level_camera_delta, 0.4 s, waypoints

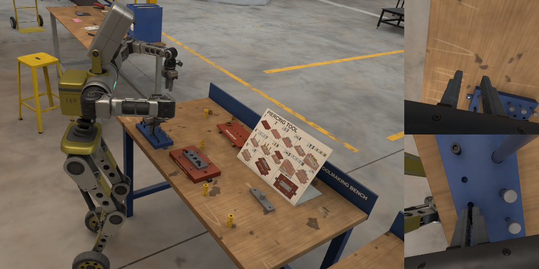R -168 982 1613, -9 99 13, 84 0 54, 5. L -110 841 1898, 0 100 0, 57 0 -82, 30. Base. Camera 1032, 5 51 86, 99 -10 0

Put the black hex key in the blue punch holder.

R500504501501500500517 L500500500 B500500500
